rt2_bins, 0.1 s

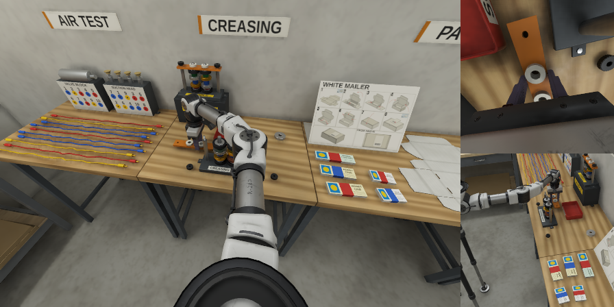R 867 253 878, 0 0 -100, -100 3 0, 42. Base. Head 8 45. Camera 251 11 1456, 70 10 -71, 14 -99 0

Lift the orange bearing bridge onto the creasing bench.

0 128 128 125 128 128 128 181 128 128 128 128 128
